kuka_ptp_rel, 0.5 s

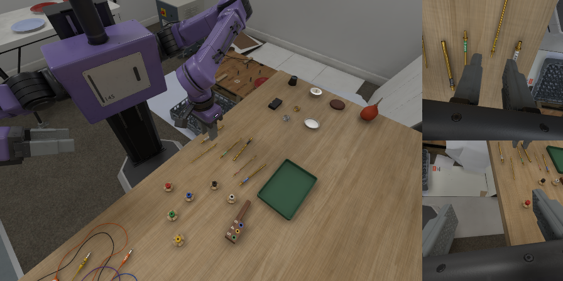R joints 141 97 66 128 122 84 -99, 361 -224 193, 11 88 -47, 90 11 41, 94. L joints 128 35 66 104 81 104 -54, 479 116 87, 7 11 -99, -99 -12 -9, 28. Torso joints 615. Camera 808 -123 572, -49 37 -79, 60 80 0

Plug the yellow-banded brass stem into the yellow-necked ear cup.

R: PTP_REL {A1 0.04, A2 -0.17, A3 0.02, A4 0.13, A5 0.05, A6 -0.24, A7 0.27}
L: PTP_REL {A1 -2.78, A2 -8.71, A3 -1.60, A4 -6.80, A5 0.25, A6 3.13, A7 -3.21}
